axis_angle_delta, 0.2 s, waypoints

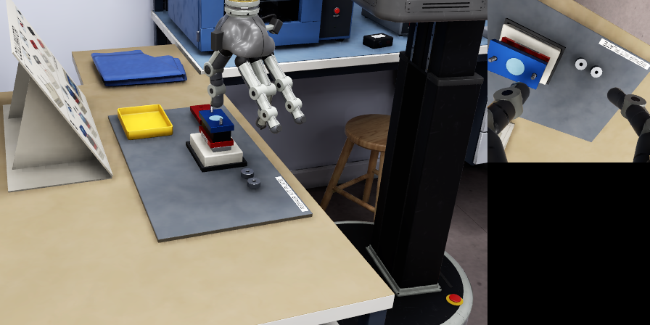R 515 360 989, 0 1 -100, -50 87 1, 99, tips 0 -62 176, 30 124 157, 0 60 178, -30 124 157. Camera 765 1437 1458, -21 -86 -47, -97 22 3

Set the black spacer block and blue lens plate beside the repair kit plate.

position: 1.6 -4.3 -0.1; rotation: -0.05 -0.01 -1.00 10.9; gripper: 10.0; thumb: 0.0 -0.1 0.0; index: 0.0 -0.1 0.1; middle: 0.0 0.1 0.0; ring: 0.0 0.0 0.0
